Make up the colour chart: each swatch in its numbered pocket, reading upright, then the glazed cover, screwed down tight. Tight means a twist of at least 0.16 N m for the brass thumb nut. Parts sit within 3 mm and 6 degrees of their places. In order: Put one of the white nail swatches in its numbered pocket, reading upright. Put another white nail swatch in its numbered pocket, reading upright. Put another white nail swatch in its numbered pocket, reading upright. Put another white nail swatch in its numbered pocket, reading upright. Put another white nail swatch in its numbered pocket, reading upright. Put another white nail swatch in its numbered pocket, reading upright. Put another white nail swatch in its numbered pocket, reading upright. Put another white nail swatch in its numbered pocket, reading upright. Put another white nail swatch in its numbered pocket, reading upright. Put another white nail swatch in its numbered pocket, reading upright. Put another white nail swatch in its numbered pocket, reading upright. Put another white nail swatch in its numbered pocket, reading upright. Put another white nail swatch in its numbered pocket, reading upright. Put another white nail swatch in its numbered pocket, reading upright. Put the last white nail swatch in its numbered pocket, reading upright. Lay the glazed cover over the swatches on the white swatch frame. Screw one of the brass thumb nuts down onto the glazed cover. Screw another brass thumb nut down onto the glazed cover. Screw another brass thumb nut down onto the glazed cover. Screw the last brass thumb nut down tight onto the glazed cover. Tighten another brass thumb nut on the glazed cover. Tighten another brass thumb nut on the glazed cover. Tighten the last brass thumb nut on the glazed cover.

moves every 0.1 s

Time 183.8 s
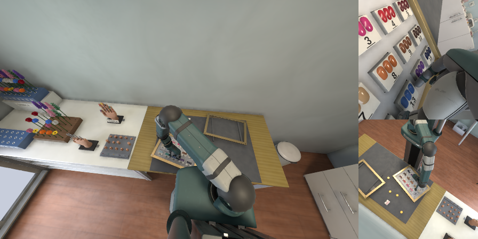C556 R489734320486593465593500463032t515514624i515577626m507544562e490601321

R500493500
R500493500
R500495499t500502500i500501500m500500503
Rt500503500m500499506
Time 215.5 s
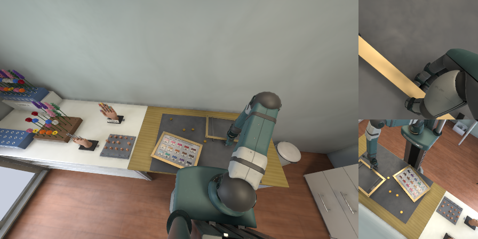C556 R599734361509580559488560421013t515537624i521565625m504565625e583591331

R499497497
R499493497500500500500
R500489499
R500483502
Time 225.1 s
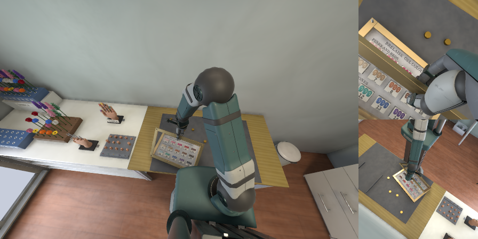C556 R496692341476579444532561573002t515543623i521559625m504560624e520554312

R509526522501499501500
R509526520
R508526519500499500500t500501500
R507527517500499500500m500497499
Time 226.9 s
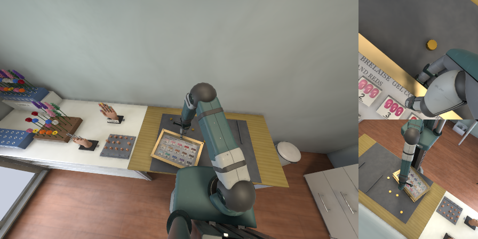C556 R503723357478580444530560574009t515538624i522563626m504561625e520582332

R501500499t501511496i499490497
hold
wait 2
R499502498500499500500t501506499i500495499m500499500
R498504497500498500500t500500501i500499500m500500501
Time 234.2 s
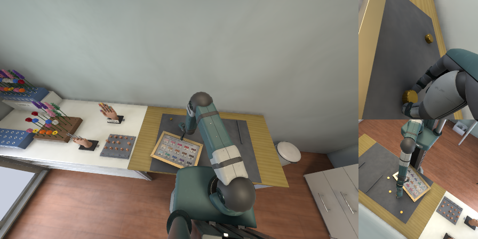C556 R508737383522596516440500580010t515528625i515562626m506544574e521599338

R495481495500499500500t501512496i502490496
R484472485500496500500i501490497m500500497
R472470474500492500500t501512497i501489497m500500497
R459479462500488500500m500500497
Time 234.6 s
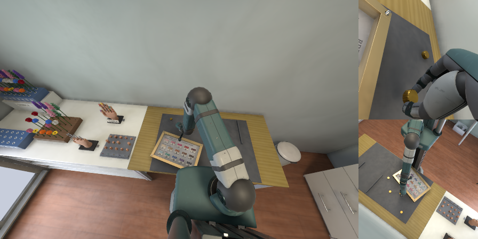C556 R500726376521596518434500575009t515529624i515562625m506544570e518589334

R451491454500486500500m500500497
R448499450500484500500
R446500450500483500500t501511497m500500497
R446500450500483500500
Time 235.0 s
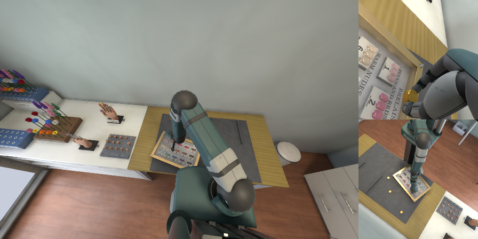C556 R482725359517596522420500560009t515529624i515562625m506544568e503586326

R446500450499483500500
R445500449499482500500m500500497
R445500449500482500500
R447500450500483501500
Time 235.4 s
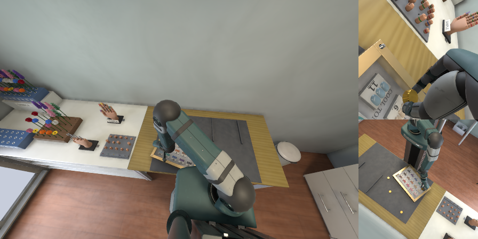C556 R459725336511596526407500536009t515529624i515562625m507544564e488585313

R451500453500485501500m500501498
R462501464499488500500
R474500476499492500500
R487500487
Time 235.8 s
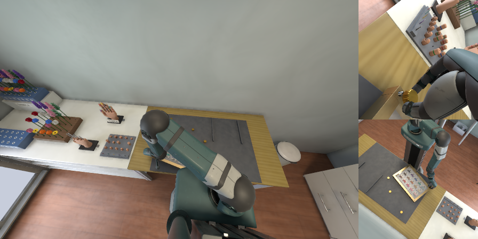C556 R446725324507596527402501522010t515529624i515562625m507545563e479585302

R495500494500499501500
hold
hold
R499502500
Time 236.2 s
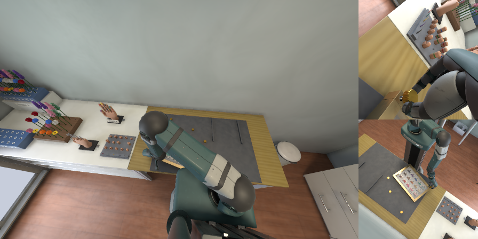C556 R445725323506596527402500521010t515529624i515562625m507545563e479586301

R499505500
R499507500
R500506500
R500504500
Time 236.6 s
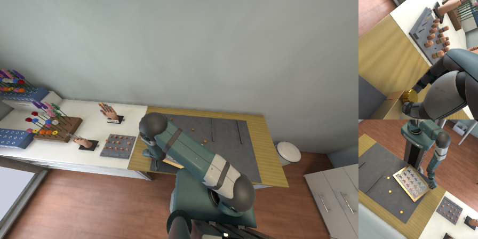C556 R445728323506596527402500521010t515529624i515562625m507545562e478588302

R500501500499501500500
R500500501495506502500
R500500502491513503500
R501499503487519505500
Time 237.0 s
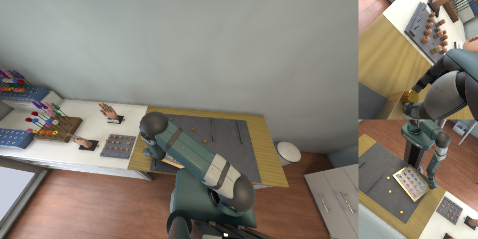C556 R444728323506598518406500533010t514529624i515562625m507545562e478588302

R501499503485523507500
R501500503486523507500
R502500502489519507500
R501500501494511504500
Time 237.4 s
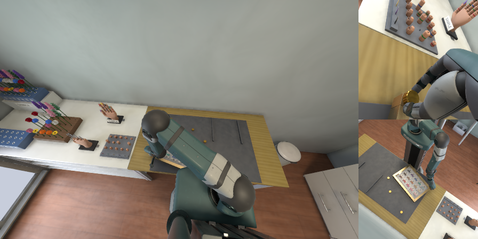C556 R445727323500600500418500557010t514529624i515562625m507545562e479587304

Rt504512497
hold
R500500500500500500500
Rt503509498i501492498
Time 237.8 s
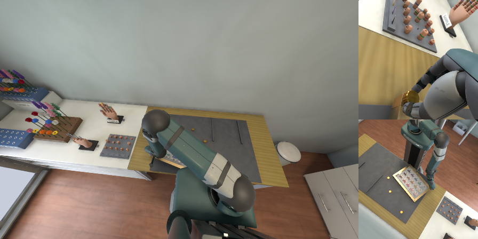C556 R445727323498600498420500560011t514528624i515563625m507545562e480587304

Rt500503499i500497499
Rt500499500i500501500
Rt500497500i500503500
Rt500497500i500503500
hold
Rt501500500i500502500m500500502
R501500500m500498506
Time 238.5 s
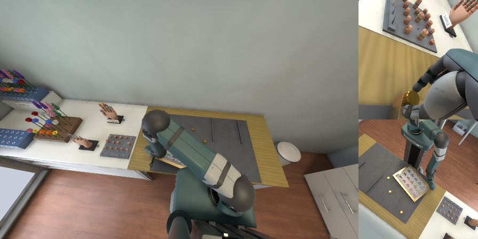C556 R445728323498600498420500560015t514525624i515566625m507545563e480587304

R500500501m500498507
R498499506501499499500m500499504
R495499511502498498500m500500502
R492499506502497499500m500500502
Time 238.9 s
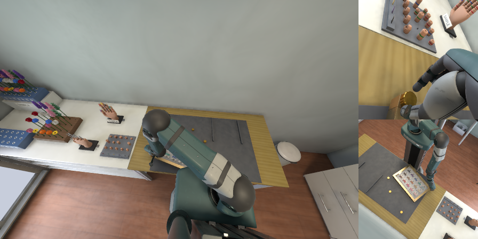C556 R444727325500600499419501559018t515522625i515567626m507543569e480587305

R489500497501496500500
R486500491501496500500t501508499m500500502
R487500490500497500500t503510499m500500502
R503500490t504513499m500500502
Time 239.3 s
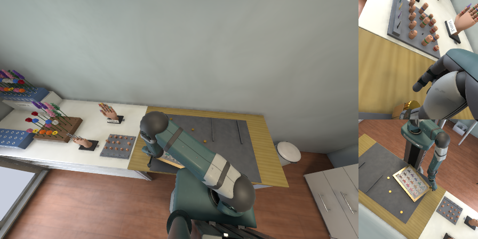C556 R440728323501600500416501554021t514519625i515567626m507543571e478588302

R521499490500501501500t502514499m500500502
R526499497500503501500t501510499
R519500505500503500500t499500500m499500502
R515501509500504499500t499496500
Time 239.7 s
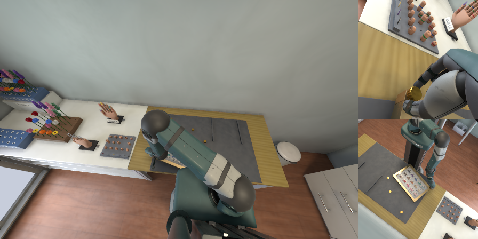C556 R447727322500600500418499557012t516532624i515574626m507543573e480587304

R513501510t499494500i500492498
R498501511i500491498
R479500510500499500500i500491498
R474500503500497500500i500497500
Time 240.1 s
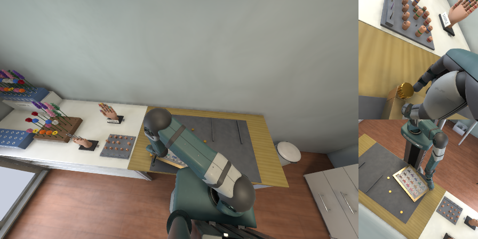C556 R445727326500600500419500558013t515526624i515566625m506543574e480587305

R481500495500497500500i500501501
R486499491500497500500t503505500
R488500490500497501500t506509500
R503500490t507512499
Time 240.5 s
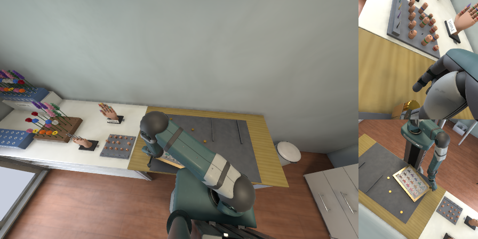C556 R440727323500600500416500554022t513518625i515567626m506543574e478588302

R521500490500501500500t505513499
R526499497500503500500t502508499
R519500505500504500500t499500500
R515501509500504500500t498497500
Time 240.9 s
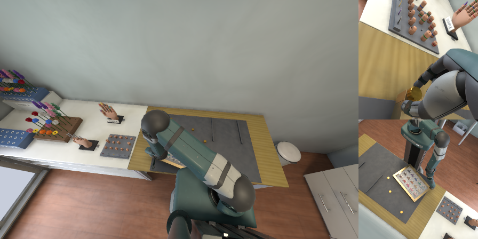C556 R447727322500600500418500557013t518530624i515574627m506543574e480587304

R513501510500503500500t498496500i500492498
R498500511i500490498
R479500510500499499500i500491498
R474500503500497499500i500497499
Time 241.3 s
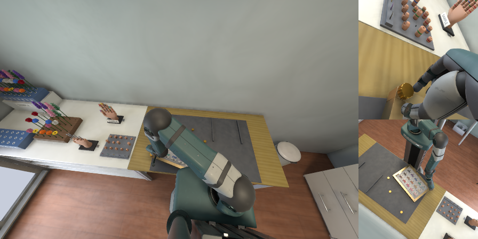C556 R445727326500600500419500558013t516527624i515566625m506543574e480587305

R481500495500496500500i500501500
R485499491500497501500i500502501
R488500491500497501500t505509500i500502501
R503500490t505512499
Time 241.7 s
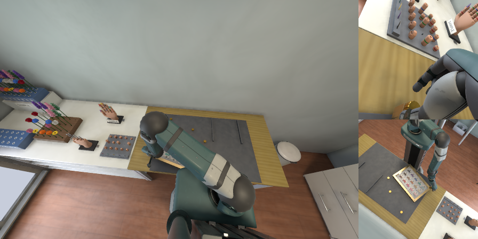C556 R440728323500600500416500554021t514519625i515567625m506543574e478588302

R521499490500501500500t503513499
R526499497500503500500
R519500505500504500500t499500500
R514501511500504500500t498497500
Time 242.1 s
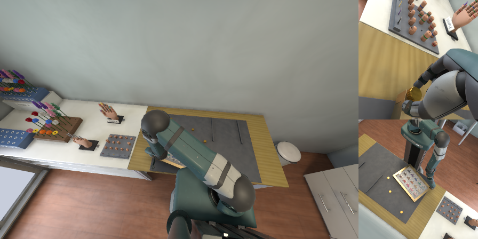C556 R447727322500600500418500557013t517531624i515574626m506543574e480587304

R513501513500504500500t498496500i499492499
R510501509i500491498
Ri500493499
Ri500499500
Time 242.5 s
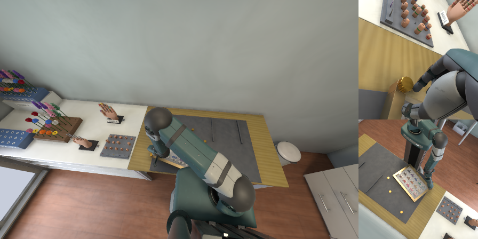C556 R450727325500600500420500560013t515527624i515566625m506543574e481587306

hold
Ri500502500
hold
R493500502
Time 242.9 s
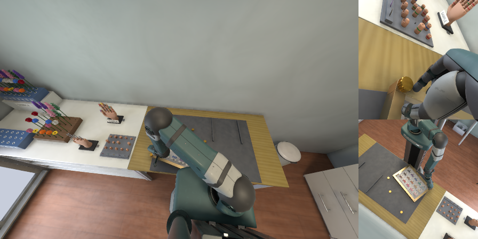C556 R450728325500600500420500560013t515527624i515567625m506543574e481587306

R481500506500499500500
R475500504500497500500
R479500497500496500500
R485499491500496500500
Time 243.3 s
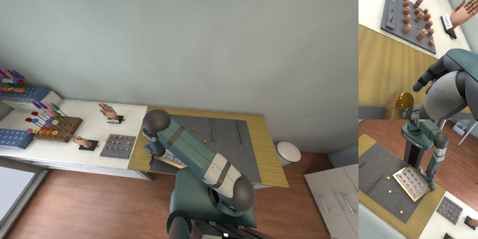C556 R443728325500600500418500557019t510521625i515567625m506543574e480588304

R485499490500497500500t506506500
R494499490500498501500t508510499
R513500489500500501500t508513499
R525500493500502500500t504512498
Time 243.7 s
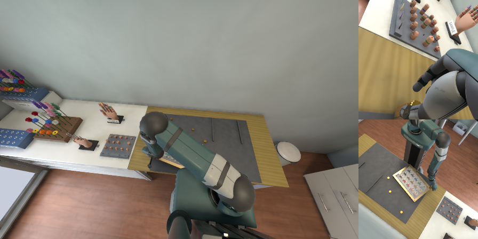C556 R443728321500600500416500555015t517526624i515567625m506543574e479587302

R523499501500503500500t500504499
R516500508500504500500t498499500
R516501510500504500500t497496501i500493500
R506501510i500491499
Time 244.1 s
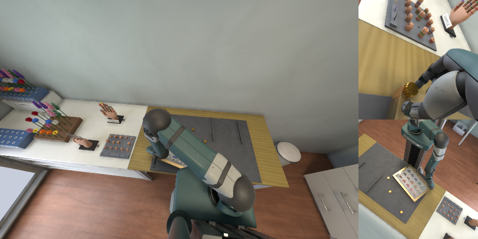C556 R449727323500600500419500558015t516528624i515573626m506543574e481587305

R487500511i500491499
R474500507500498500500i500494499
R478500499500497499500i500500499
R485499492500496500500i500502500
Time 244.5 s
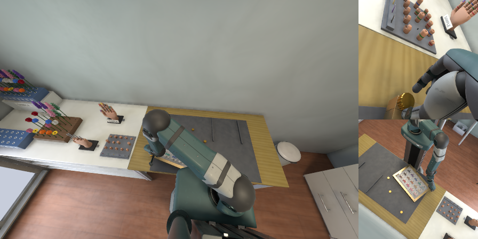C556 R443728325501600500418501557018t511521625i515565625m506543574e480588304

R485499491500496501500t505507499
R494500490t507510499
R513500490500500500500t506513498
R525499493500502500500t503512498
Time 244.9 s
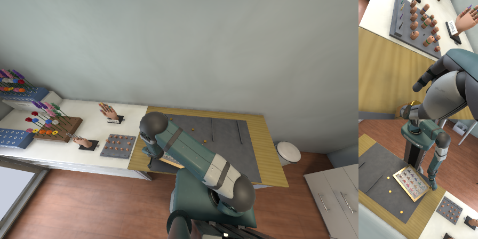C556 R443728321500600500416500554014t516526624i515567625m506543574e479587302

R523499501500503500500t500504499
R516500507500504500500t499498501
R516501510500504500500t498496501
R507501510i500491499
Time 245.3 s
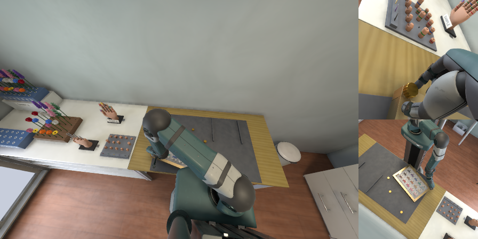C556 R449727323500600500419500558015t516528624i515574626m506543574e481587305

R487501511i500490499
R474500508500498500500i500494499
R477500500500497500500i500499500
R485499493500496500500i500502500
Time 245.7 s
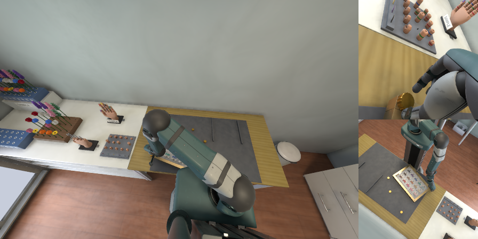C556 R443728325500600500418500557019t511520625i515565625m506543574e480588304

R485499490500496500500t505507499
R494499489t507510499
R513500489500500501500t506514498
R526500493500502501500t503512498
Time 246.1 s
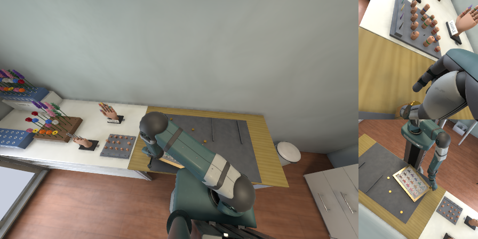C556 R443728321500600500416500554014t516526624i515567625m506543574e479587302

R523500501500503500500t500503500
R516500508500504500500t499498501
R516501510500504499500t498496501
R507500510i500491499
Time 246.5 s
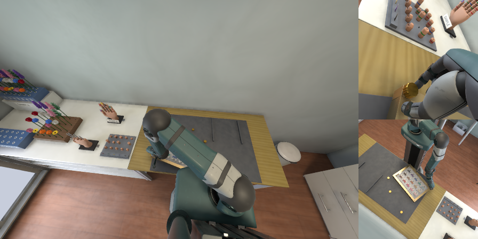C556 R449727323500600500419500558015t516528624i515574626m506543574e481587305

R487500511i501490499
R474500508500498500500i500494499
R477500500500497500500i500499500
R485499493500497500500i500502500
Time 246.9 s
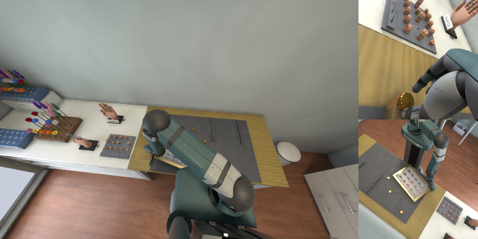C556 R443728325501600500418501557019t511520625i515565625m506543574e480588304

R485499490500497501500t505507499
R494500489t506510499
R513500489t505513498
R525499493500502500500t503511498
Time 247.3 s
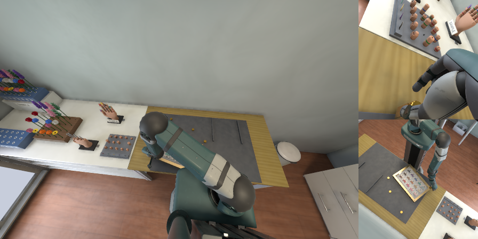C556 R443728321500600500416500555014t516526624i516567625m506543574e479588302

R523499501500503500500t500503500
R515500509500504500500t499498501i499500500
R514502513500504499500i499494499
R512501511500504499500i500492499
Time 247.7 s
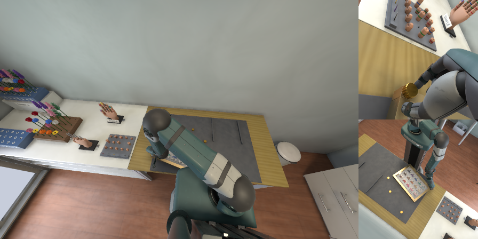C556 R449727324500600500419500559015t516528624i515572626m506543574e481587305

R507500506500502500500i500492499
Rt499499500i500497500
Ri499500500
Ri500502500
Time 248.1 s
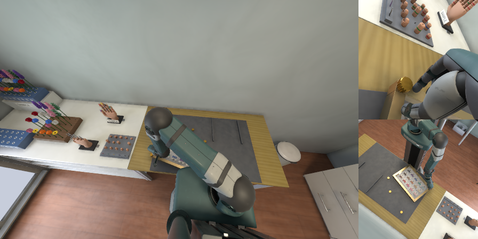C556 R450728325500600500420500560013t515527625i515566625m506543574e482587307

hold
R498500501
R487501503500499500500
R476501505500497500500
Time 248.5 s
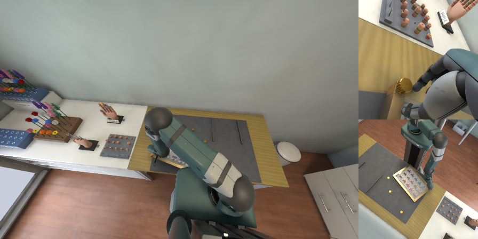C556 R449728326500600500420500560014t515526624i515567625m506543574e481587306

R476501500500496500500
R482500493500496500500
R485499490500497501500
R487499490500497501500t507508499
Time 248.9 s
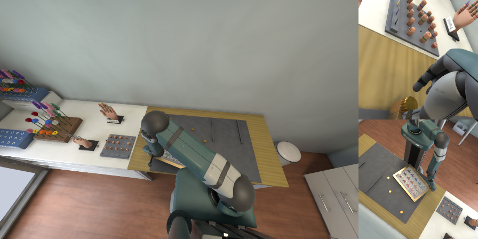C556 R441728324501600500417501555023t510517625i515567625m506543574e478588303

R503500490t508512499
R521500490500501500500t505513498
R526499497500503500500t502509499
R519499505500504500500t499500500
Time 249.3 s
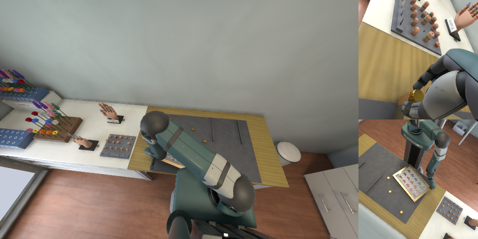C556 R446728321500600500417500556013t517530624i515571626m506543574e479587303

R515501509500504500500t498497501
R513501510500504500500i500492499
R498500511500502500500i500490498
R479500510500499500500t499499500i500491499
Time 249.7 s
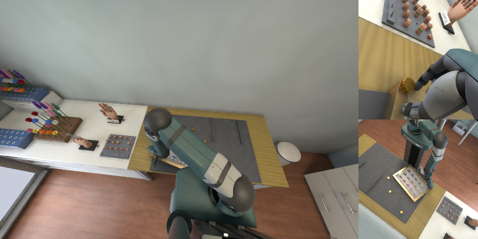C556 R449728325500600500420500559014t516527625i515568625m506543574e481588306

R474500504500497499500i500497500
R481500495500496499500i500501501
R485499491500496500500i500502500
R488499490500497501500t506509499
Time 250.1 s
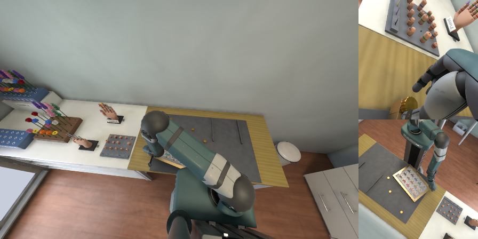C556 R441728324501600500417501555022t510517625i515566626m506543574e478588303

R503499490t507512499
R521499491500501501500t505513498
R526500497500503501500
R520500505500504500500t499500500
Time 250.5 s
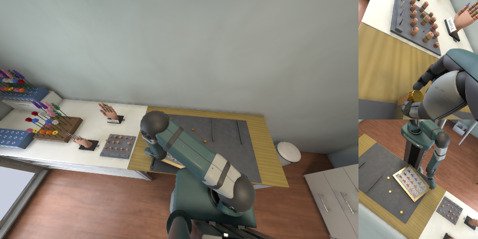C556 R446728321500600500417500556012t517530624i515571626m506543574e479587303

R516501509500504499500t498497501
R513501510500503499500i500492499
R497501510i500491499
R479500510500499500500t499499500i500492499
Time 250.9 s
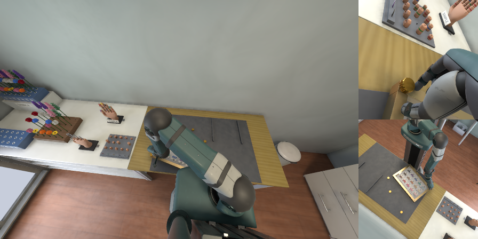C556 R449728325500600500419500559014t516527625i515568625m506543574e480588306

R474500504500497500500i500497500
R482500495500497500500i500501500
R485499491500496500500
R488499490t506508499
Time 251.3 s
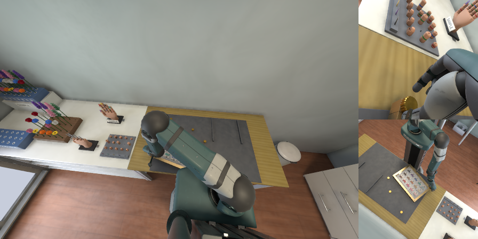C556 R441728324501600500417501555022t510518625i515566625m506543574e478588303

R503500490t507512499
R521500490500501501500t505513498
R526499497500503501500
R519499505500504500500t499500500
